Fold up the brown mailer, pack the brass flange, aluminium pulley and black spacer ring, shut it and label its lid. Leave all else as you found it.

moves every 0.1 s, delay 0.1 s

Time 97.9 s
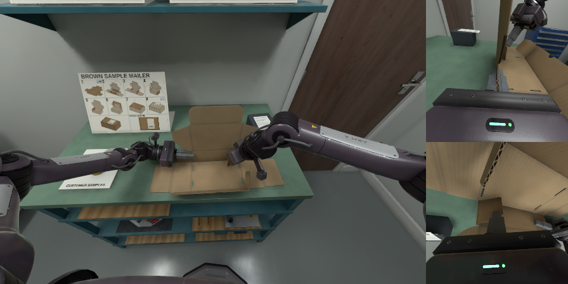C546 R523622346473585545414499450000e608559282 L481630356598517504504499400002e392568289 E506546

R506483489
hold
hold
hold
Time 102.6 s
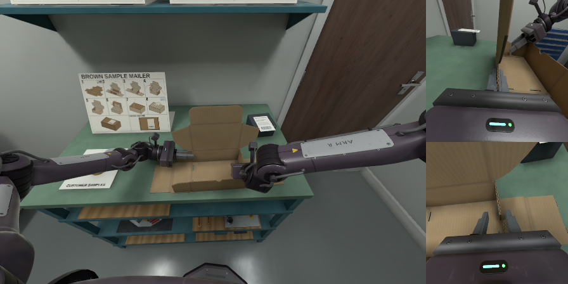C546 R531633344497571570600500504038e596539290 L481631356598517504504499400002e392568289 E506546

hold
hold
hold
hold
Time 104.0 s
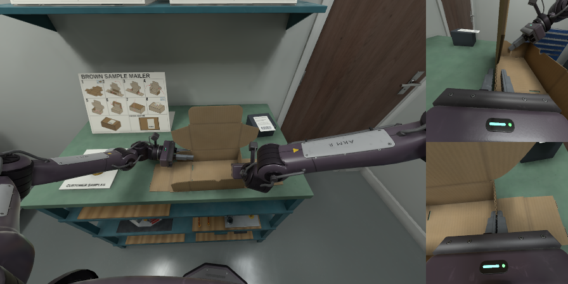C546 R531633344497571570600500504002e596539289 L481631356598517503504499400028e392568289 E506546

hold
L497500498500500502500
L485503496500500509500
L473505493499500516500
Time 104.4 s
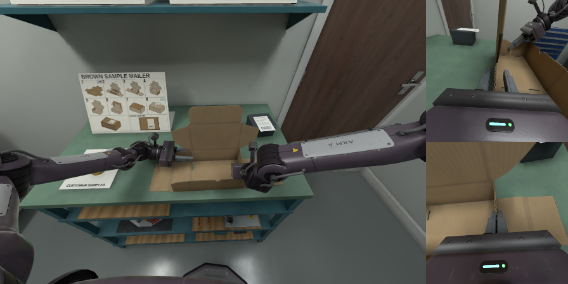C546 R531633344497571570600500504002e596539289 L476632355596526503504500400028e391565289 E506546

L467506492498500518500
L471506490498500518500e490478490
L486503484498500517500e490482490
L499500478498498516500e490484488
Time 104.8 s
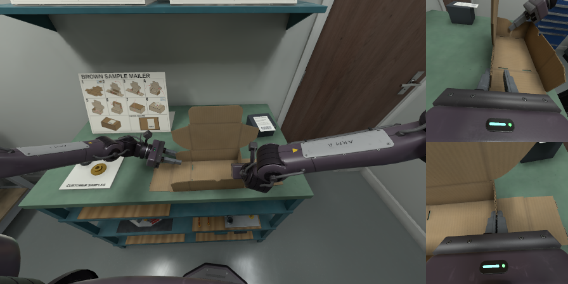C546 R531633344497571570600500505002e597539289 L467634350586550503505498400028e385553284 E506546

L507499477498492515500e488494481
L512499480498487515500e488501481
L515499483497484515500e493498489
L517499487496483514500
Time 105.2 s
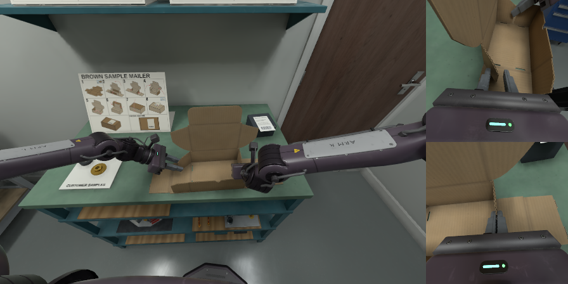C546 R531633344496571570600500505002e597539289 L471634342570569518526498404028e380551276 E506546

L519498491496483513500
L521499494495484512500
L522499497495485511500
L522499499496486509500
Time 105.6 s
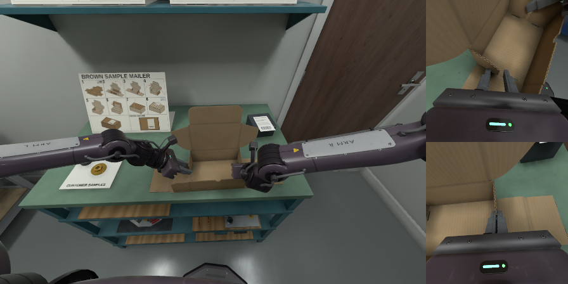C546 R531633344497571570600500504002e597539290 L479634340553580526547498412028e384549283 E506546

L523498503497488506500
L522499507499487503500
L521500511502484498500
L519500514505481494500
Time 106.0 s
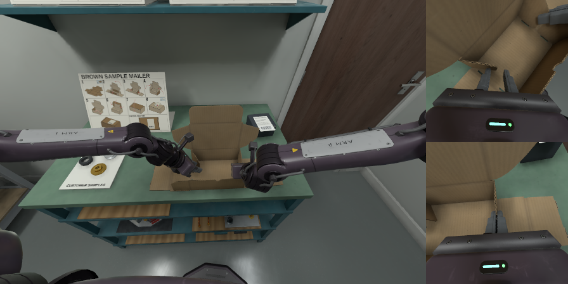C546 R531633344497571570600500504002e596539289 L488634343543583535565499424028e392548293 E506546

L516499517508480493500
L512499516508483494500e513506512
L506499509504491497500e508504507
L502499502501497499500e503502504
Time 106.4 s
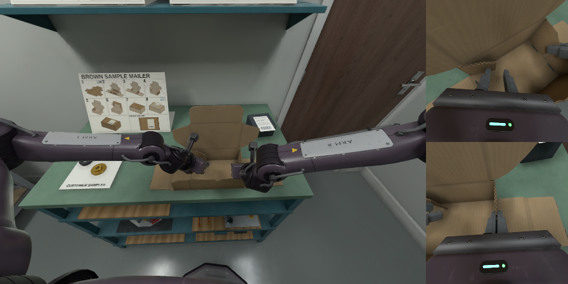C546 R531633344497571570600500504002e596539290 L493634350539576552581499441028e397551297 E506546

L500499499
hold
hold
L498495495
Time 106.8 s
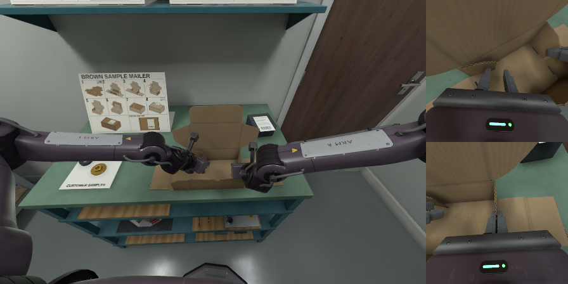C546 R531633344497571570600500504002e596539290 L493634349539576553581498442028e397551297 E506546

L491481483
L484468472
L482463466
L484467470
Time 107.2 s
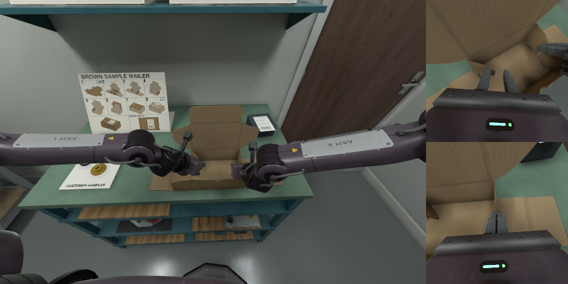C546 R531633344497571570600500504002e596539290 L487622339539575553581498442028e388547288 E506546

L491482483
hold
hold
hold
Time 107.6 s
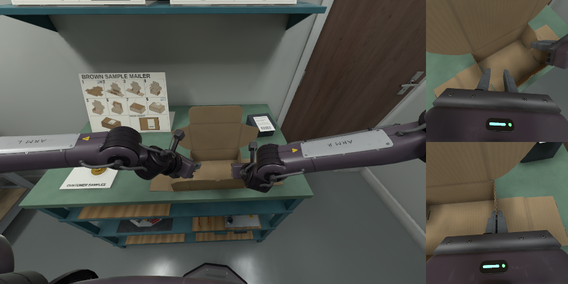C546 R531633344497571570600500504002e596539289 L485618336539575553581498442028e386546284 E506546

hold
hold
L500498498
hold
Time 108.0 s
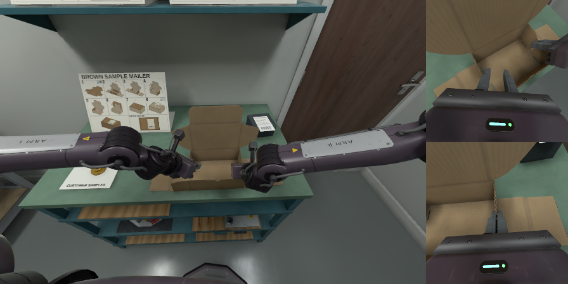C546 R531633344497571570600500504002e596539290 L485618336539575553581498442028e386546284 E506546

L501499499
hold
hold
L487497489500513499472
L473494479500525497500
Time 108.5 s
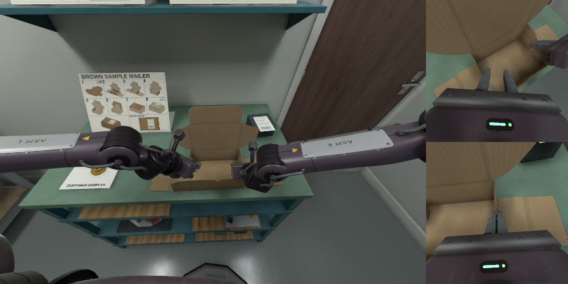C546 R530633344497571570600500504002e595539289 L481617332546576547573498432028e381547279 E506546

L467492473502530494500
L470494471503531493500
L475498468504531492500
L480502466505530491500
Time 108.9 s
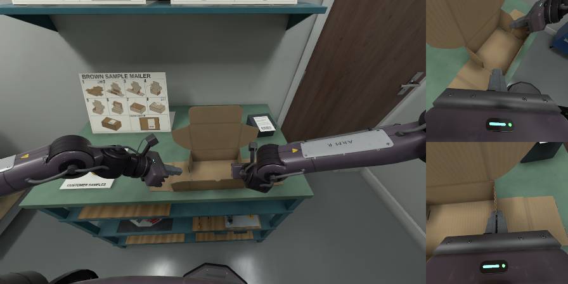C546 R531633345497571570600500504002e597539290 L470616322568569526540496409000e371553251 E506546

L485512467506529490500
L491523470506527490500
L501536488503517493500
L509545510
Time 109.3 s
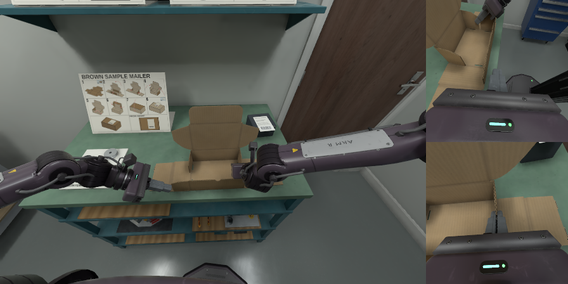C546 R531633345497571570600500504002e597539290 L466626312582557504505500400000e371554249 E506546

L508532521500501500500
L502511524
L501499523
L504498522
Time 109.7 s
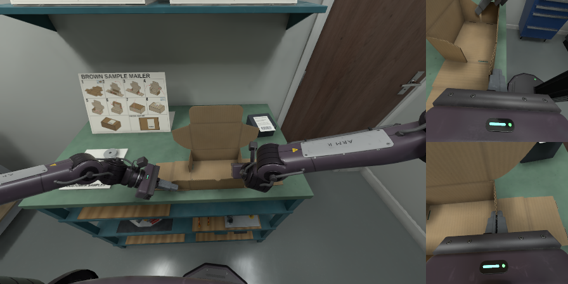C546 R531633345498571570600500503002e596539290 L468634322582557503503499400000e374555262 E506546

L510499521500500502500
L515499520500500504500
L520499515500502506500
L522499510501505507500e515493532
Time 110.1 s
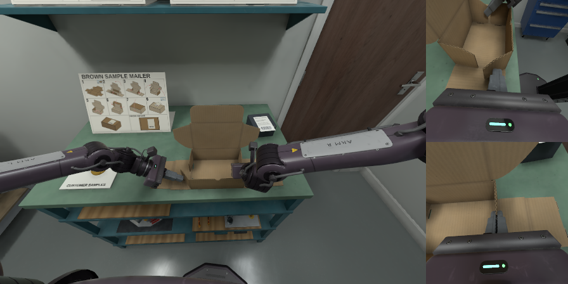C546 R531633345498571570600500503002e596539290 L473634330579561501502499400000e378554273 E506546

L523499504501509507500
L523499500501511508500
L524499495501512509500
L523499491501512510500
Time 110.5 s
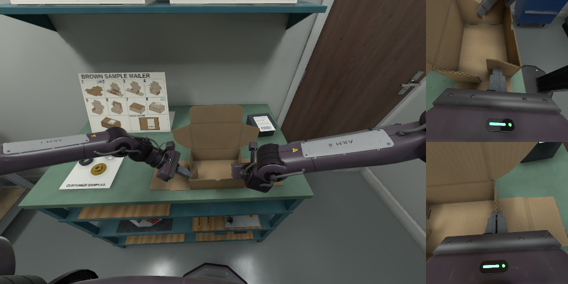C546 R531633344497571570600500504002e596539289 L483634331570571490486500401000e387550286 E506546

L521499486502513510500
L518499482502513508500
L511499486501508505500
hold
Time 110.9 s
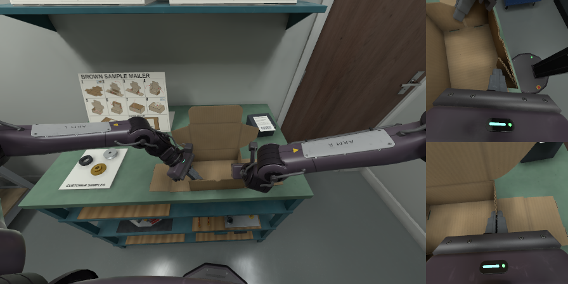C546 R531633344496571570600500505002e596539289 L490634325558579481469500405000e394547294 E506546

hold
hold
hold
L500498499
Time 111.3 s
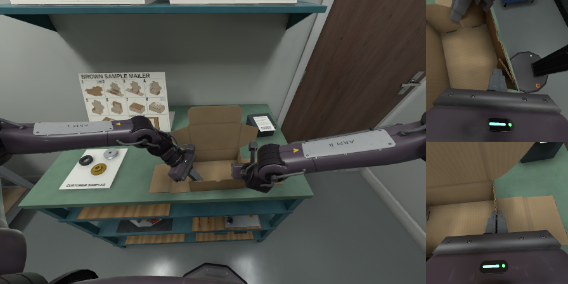C546 R531633344497571570600500505002e597539289 L490634325558579481470500405000e395546294 E506546

L491484504
L481468510
L476461513
L476462513
